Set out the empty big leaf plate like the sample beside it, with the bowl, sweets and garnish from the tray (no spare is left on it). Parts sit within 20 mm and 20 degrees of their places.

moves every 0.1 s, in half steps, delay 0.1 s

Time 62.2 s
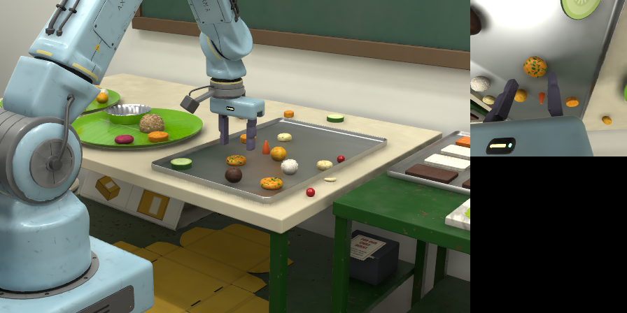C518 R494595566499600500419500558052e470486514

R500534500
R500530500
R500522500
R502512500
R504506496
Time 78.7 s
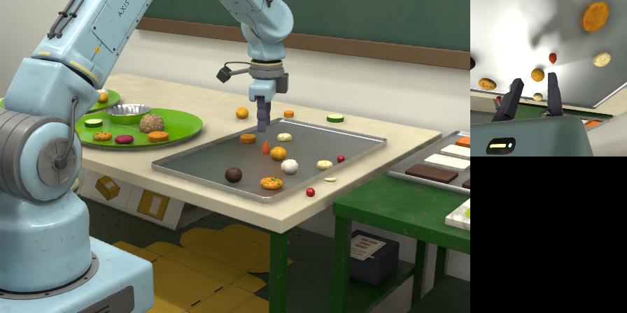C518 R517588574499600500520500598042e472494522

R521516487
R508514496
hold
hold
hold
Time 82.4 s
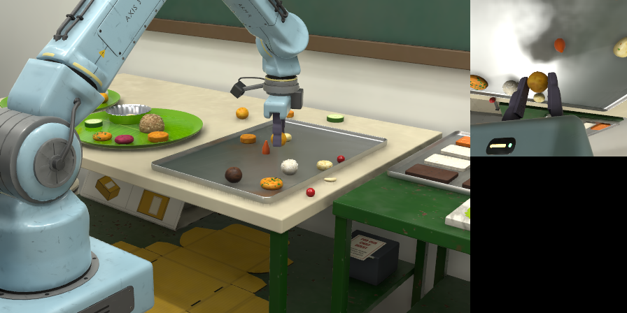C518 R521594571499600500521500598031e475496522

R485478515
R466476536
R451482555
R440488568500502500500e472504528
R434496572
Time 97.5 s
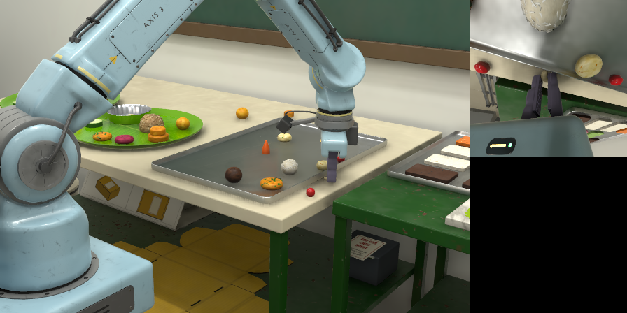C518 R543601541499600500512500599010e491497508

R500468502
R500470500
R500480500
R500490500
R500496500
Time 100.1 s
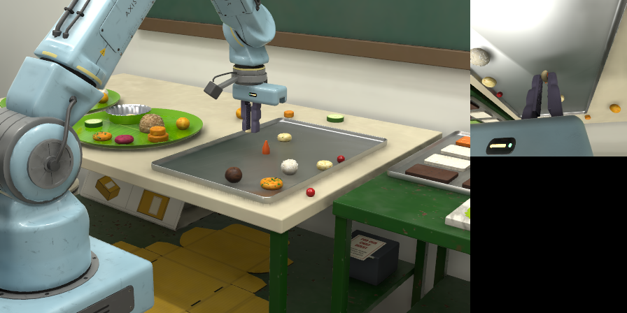C518 R503588574499600500416499554010e474489515

R454498541500464500500
R454496539500464500500
R454496539500462500500
R454496539500462500500
R454496541500464500500
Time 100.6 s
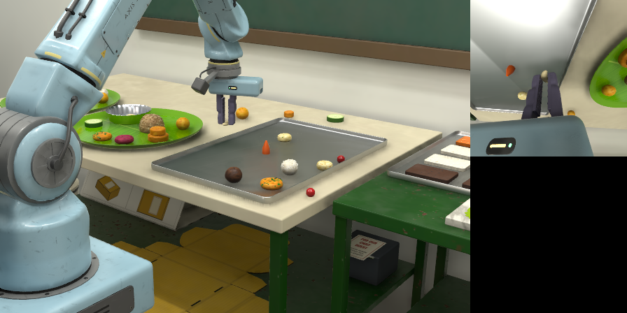C518 R490587585499600500402499521010e470491520

R454498541500464500500
R454498541500462500500
R456498539500464500500
R454496539500464500500
R454498539502464500500
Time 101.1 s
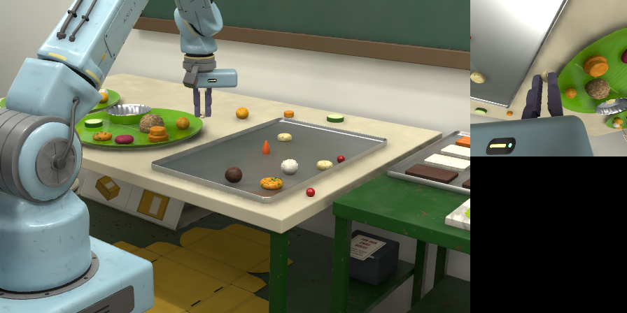C518 R477587596499600500401499486010e467495527

R454498539502462500500
R456498539500464500500
R454498541500464500500
R454498541500462500500
R454500539500462500500
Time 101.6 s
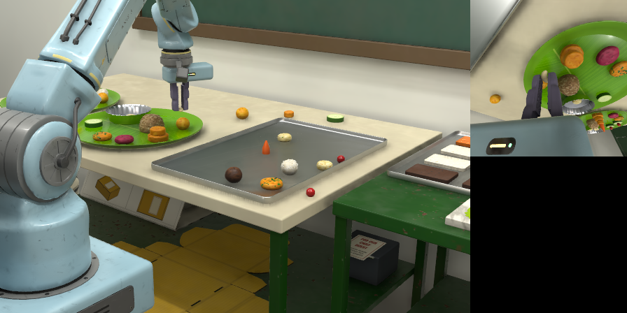C518 R463586608500600500414500449010e463499534

R454502541500464500500
R454504539500464500500
R458508537500466500500
R462512532500470500500
R473520524502480500500
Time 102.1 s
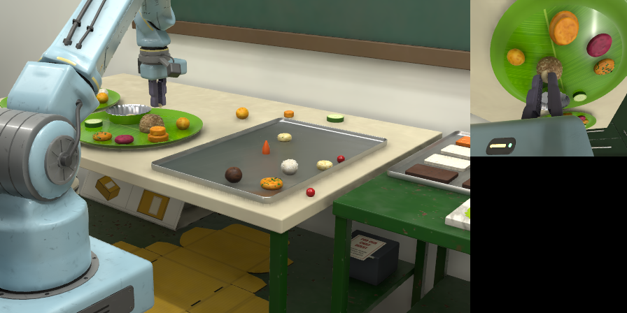C518 R452587618500600500435500424010e458507542

R485528513500488502500
R494522506500494500500
R498514502
R500506500
R502504500500500500506
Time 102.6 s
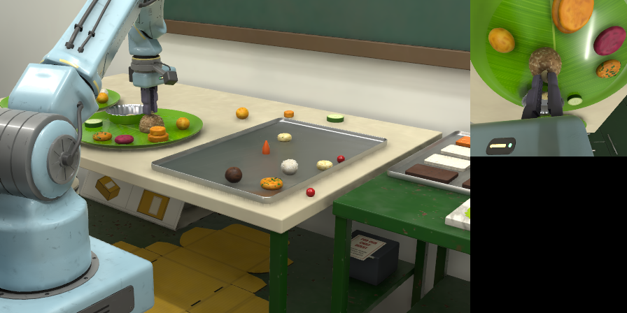C518 R449592620500600500440500420010e458510545

hold
hold
hold
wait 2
R498500498
R498496496
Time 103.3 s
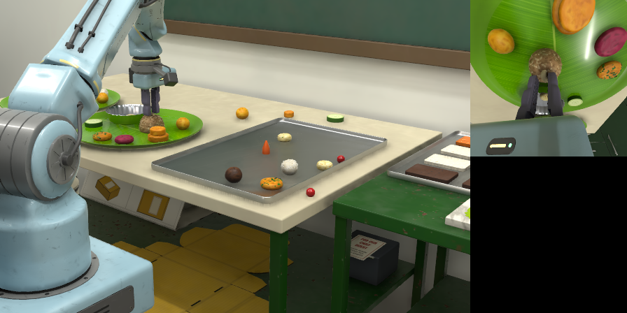C518 R449592619500600500440500420016e458510544

R500484498
R508474496
R533474480
R562480462500502500500
R581488451e551474455
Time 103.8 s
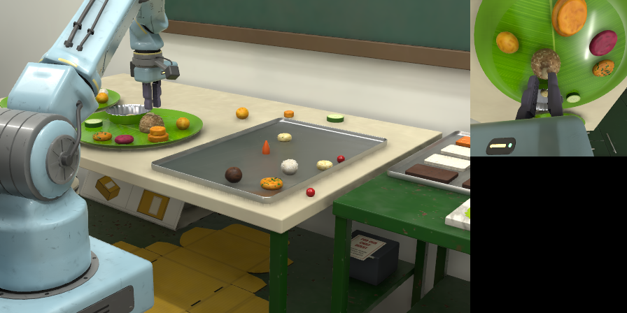C518 R456587615500600500439500420016e461505539

R587496447500502502510
R589500447
R589500447500502500500
R589500447
R587502447500502500500
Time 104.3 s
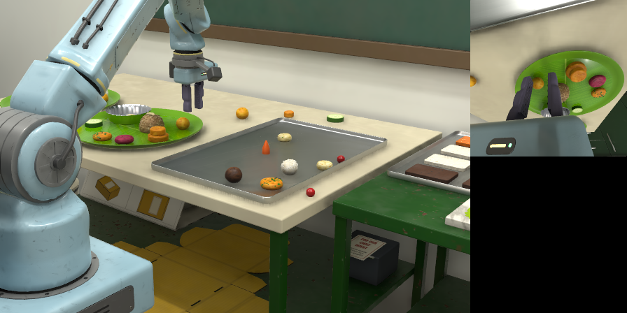C518 R479586602499600501438500421026e475500527

R587502447
R589502447498502500500
R589502447
R587502447500502500500
R589502447
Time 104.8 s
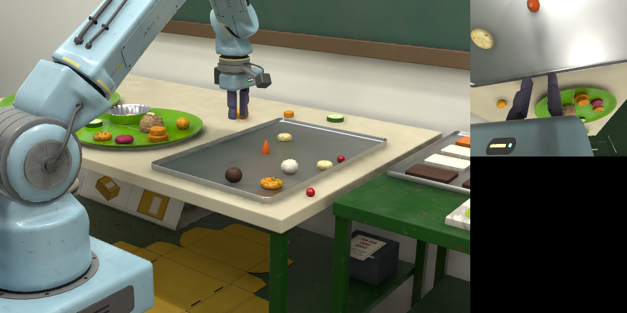C518 R505587586499600500437500422026e486499516

R589502447500502500500
R587502447500504500500
R587502447
R589506447
R587508449500502500500
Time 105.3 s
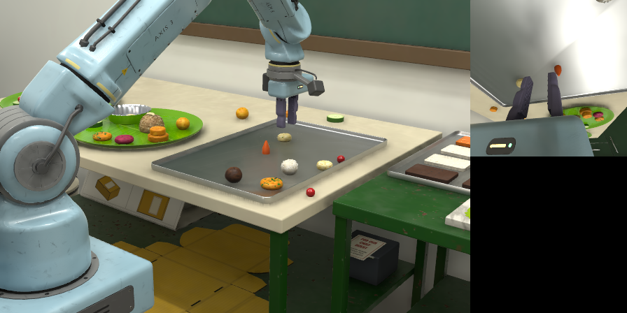C518 R530588572499600500435500424026e496501507

R579510451
R570512458e534524474
R554516467
R537518478
R517516489500502498500
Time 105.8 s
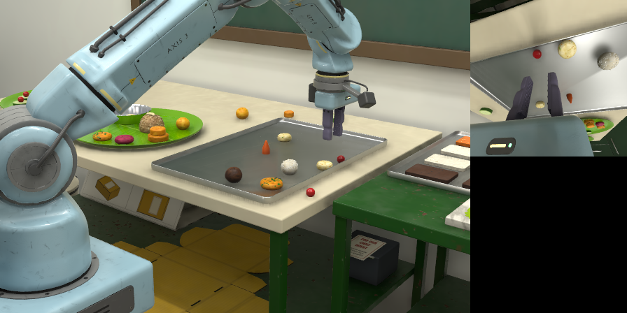C518 R547592562499600501435500424026e504507501

R506512496
R500506500
hold
hold
hold
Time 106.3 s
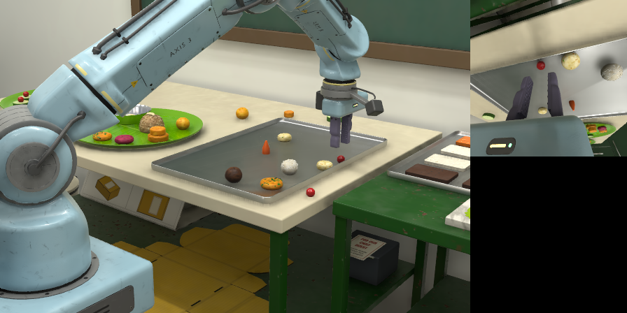C518 R548593562500600500434500425026e504508501

R500514500
R502528502
R502536502
R500532500
R500524500
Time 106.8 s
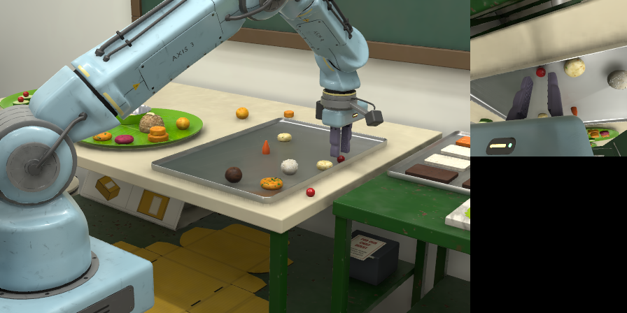C518 R548600562500600500434500425026e506511503

R500514500
R502504504
R504500504
R504500504
hold
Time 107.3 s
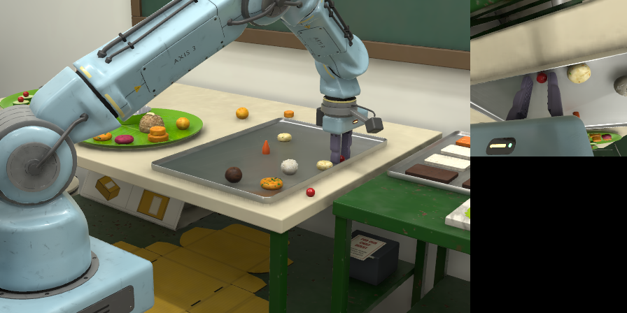C518 R549602562500600501434500425026e507513503

hold
R498500500500500500493
hold
R500500500
hold
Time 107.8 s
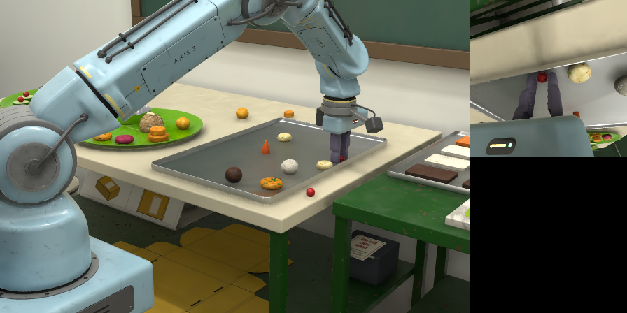C518 R549602562500600500434500425019e507513503

R500500500500500500496
R500500500
hold
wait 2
R500494500
R500488500
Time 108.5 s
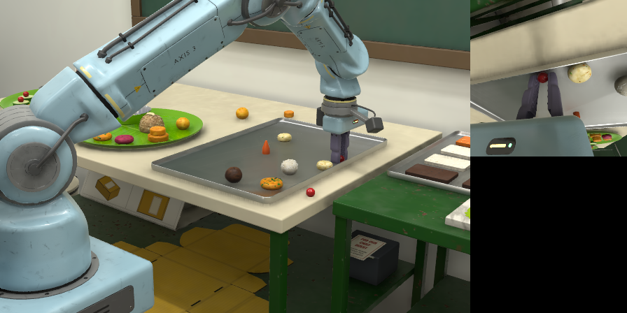C518 R549601562500600500434500425016e507513503

R500476500
R500468500
R500470500
R500480500
R502488500
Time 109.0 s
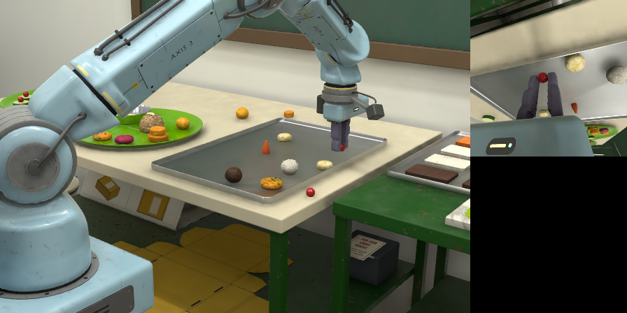C518 R549595562500600500434500425016e505509503

hold
R500500500
hold
hold
R488492507
R473484516
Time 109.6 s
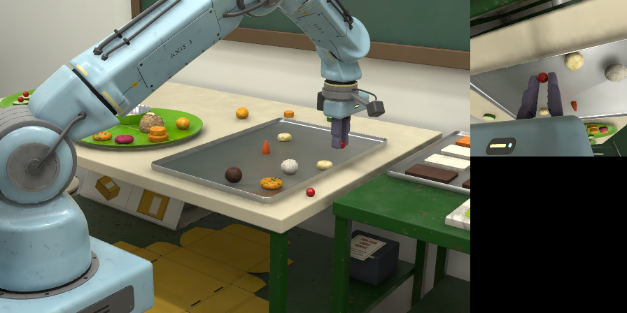C518 R548593563500600500434500425016e504509503

R446482527
R424486539
R411488547
R407492548
R405494548
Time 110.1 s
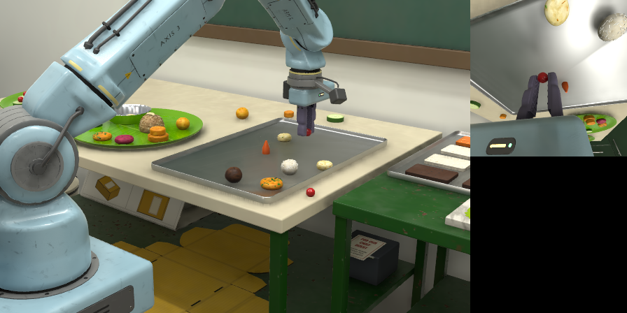C518 R525590574500600500434500425016e495501508

R403496550
R405498550500498502500e468490530
R405496550e468492530
R405496548e462492534
R405496548e458494537
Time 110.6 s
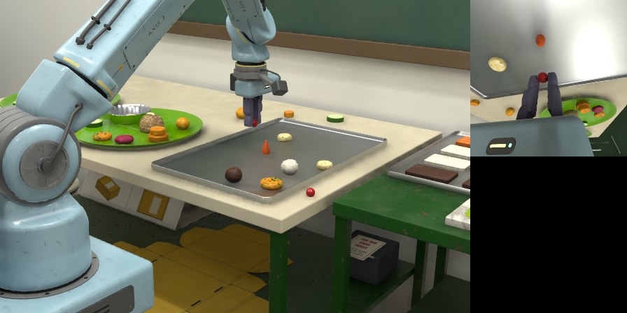C518 R501589586499600500435500424016e484498517

R405498548e458498539
R405498550e458502539
R405496550e458504541
R407496550
R405498548
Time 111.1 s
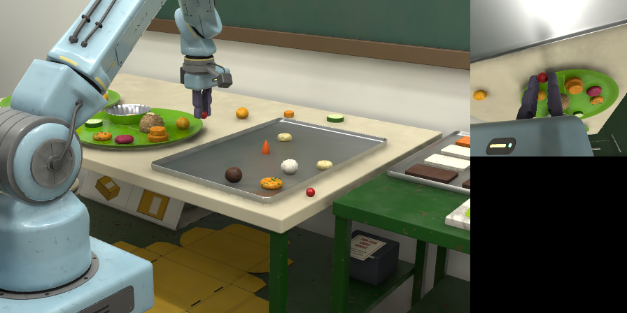C518 R475588599499600500435500424016e472498527

R405498548
R405496550
R405496550
R405498548
R405498548
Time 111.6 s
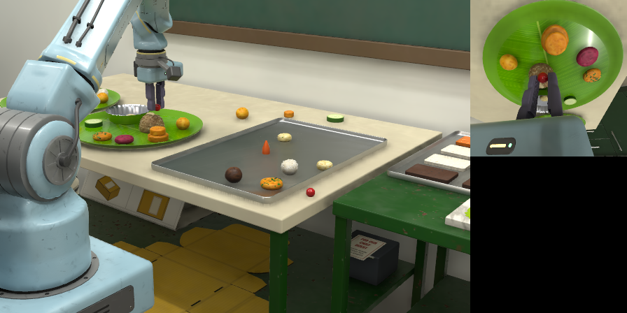C518 R448587612499600500435499424016e458502538

R405498550500498500500
R407500550
R407502550
R407508548
R420520541
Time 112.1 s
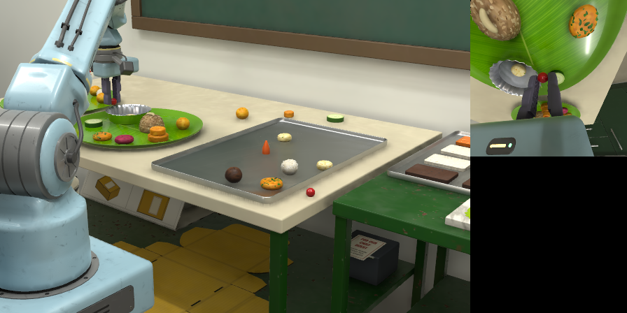C518 R419588626499600500435499424016e442511550

R438534532
R465542518
R488544507
R502530500
R502516500
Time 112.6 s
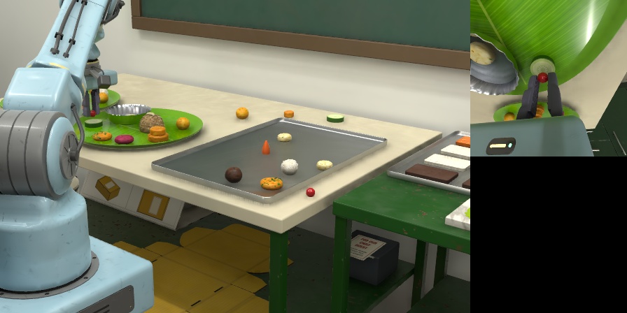C518 R413598629499600500435499424016e436520555

R500506500
R500504500500500500505
hold
hold
hold
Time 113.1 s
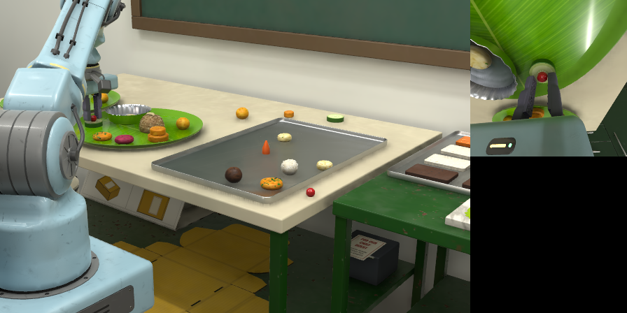C518 R413598629499600500435499424021e436521556

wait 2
R498498498
R498496496
R498484498
R504472498
R523462487e521472483
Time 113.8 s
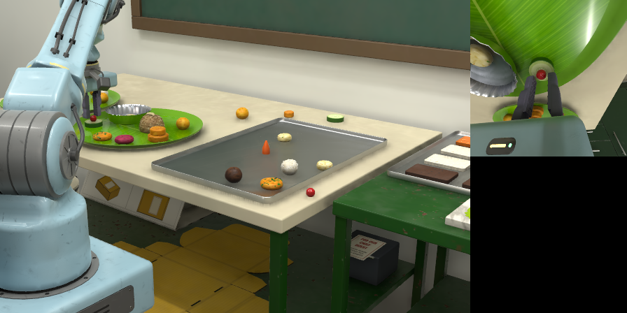C518 R413595629499600500435499424021e436518554

R546460471498500498522e536458472
R567470456e548450463
R579486447498500498500e554450459
R589494443498502498500e555456457
R589496443498500498500e553460457
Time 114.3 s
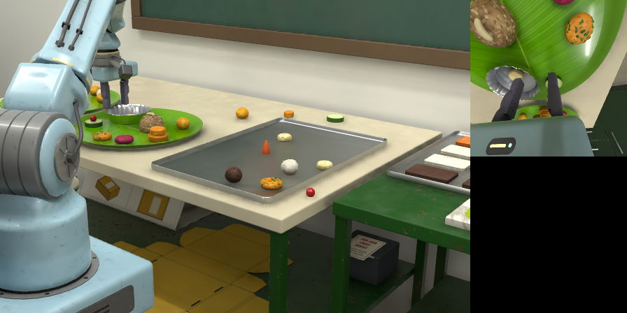C518 R434588616501600499435499424043e449506545

R589498443498500496500e549464457
R591500442
R589500443496500498500
R587500445496500498500
R587500445
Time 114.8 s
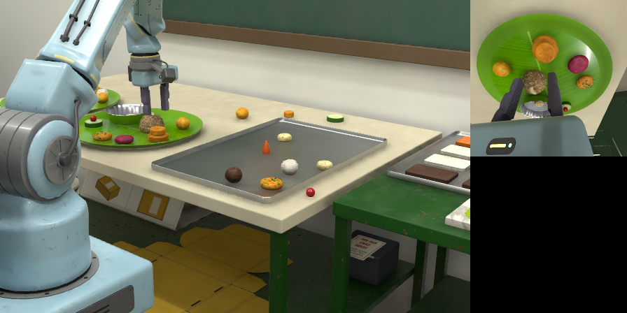C518 R456588602503600497435499424043e462497533

R587500443498500498500
R589500443498500496500
R587500443498502496500
R589500443498502496500
R591500442
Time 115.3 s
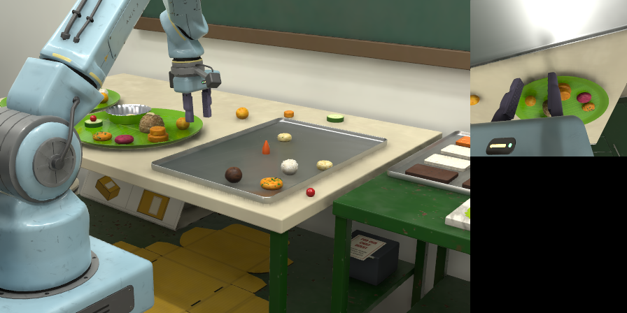C518 R481588587506600495434500425043e472492521

R589500445498500498500
R587500445498500498500
R585500443496500498500
R587500443496500496500
R589502443
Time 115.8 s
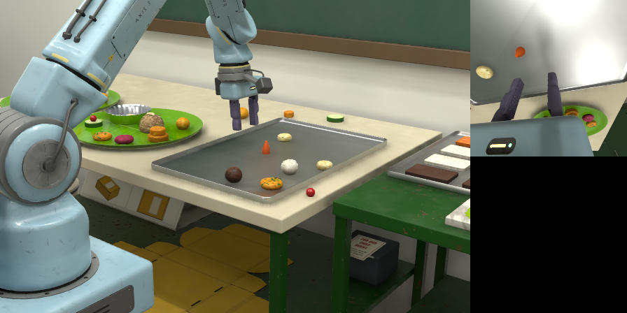C518 R508588570508599492434500425043e481491511

R589502443
R587502443498502498500e538508464
R585504445498500496500
R581508449498500496500
R569510454
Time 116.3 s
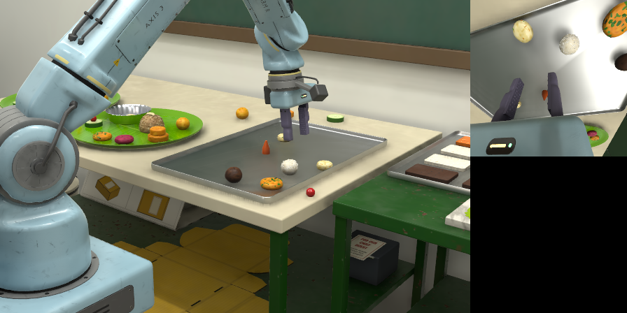C518 R531590555510599491434500425043e490493502

R552514465
R537516476498500498500
R519516489
R506512496
R502506498
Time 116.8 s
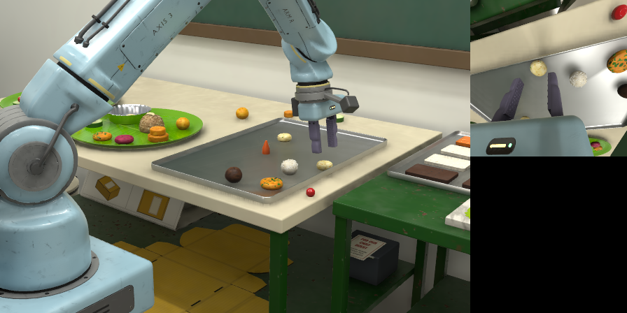C518 R538594551511599490434500425043e495496500

hold
hold
hold
R500514500
R500526500
R500532500
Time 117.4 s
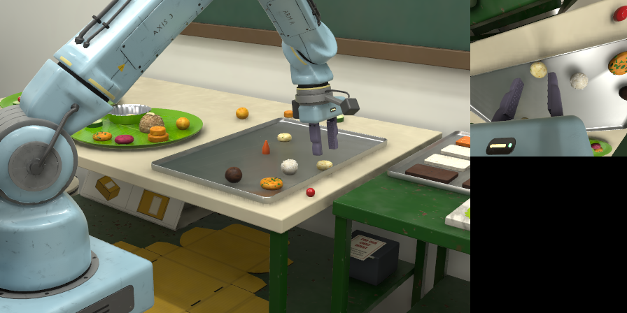C518 R538596550511599490434500425043e496498501

R498530502
R498522502
R500512500
R502504502
R504502506
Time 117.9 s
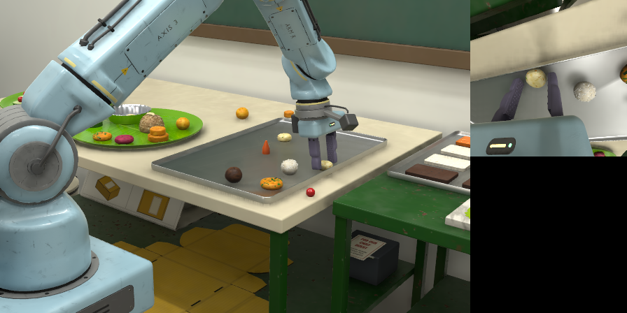C518 R539601551511599490434500425043e497500503

hold
hold
R500500500500500500492
hold
hold
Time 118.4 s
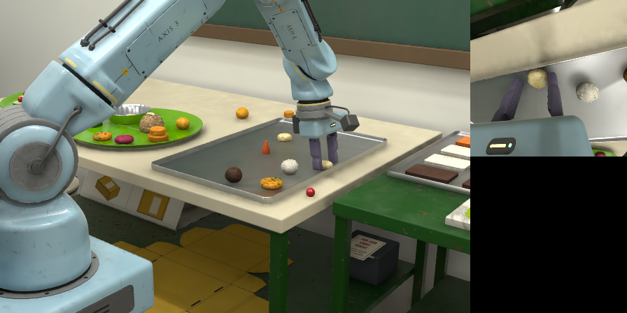C518 R539601551511599490434500425035e498501503

hold
R500500500500500500496
hold
R502500500
hold
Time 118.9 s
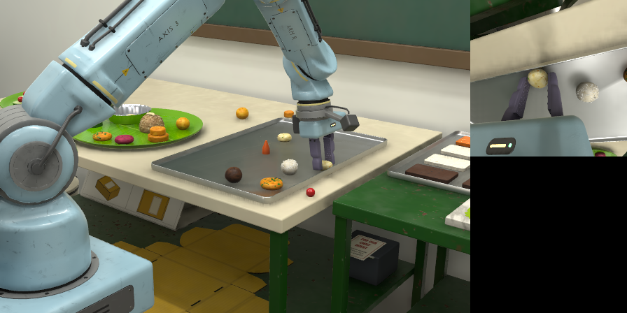C518 R539601551511599490434500425031e498501503

hold
R500494500
R500486500
R500476500
R500470500
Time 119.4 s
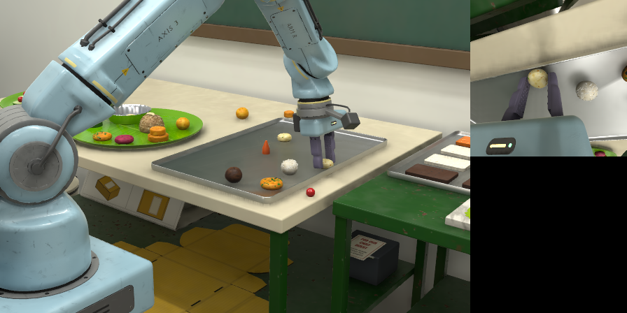C518 R539599551511599490434500425031e497499502

R500470500
R500478500
R500490500
R500496500
hold
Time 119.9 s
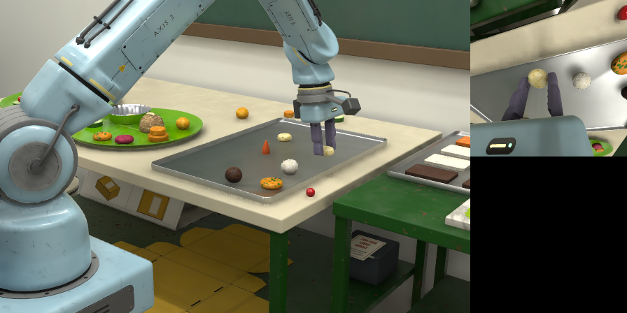C518 R539594551511599490434500425031e495497501

hold
R491492511500496500500
R477484523502490500500
R458480543500480500500
R443484560500472500500
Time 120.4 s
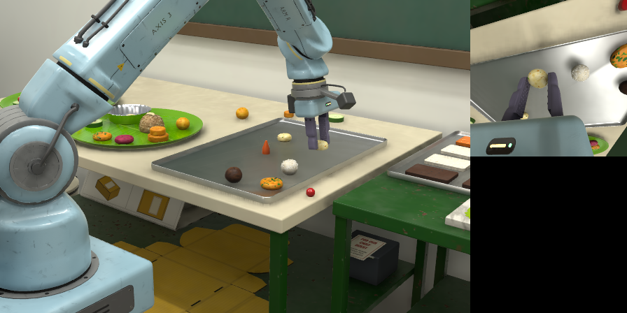C518 R534591556512599491440500420031e492496503

R432488572500466500500
R428490574500464500500
R426494577500464500500
R426496577500466500500
R428496574500466502500e482512535
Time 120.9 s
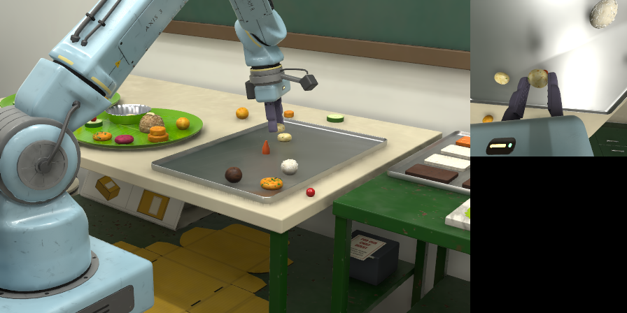C518 R512588579514599496473500404031e485495513

R426494575500464502500e484514537
R426496575500466500500
R424496577500466500500
R426496577500466500500
R426494575502466500500
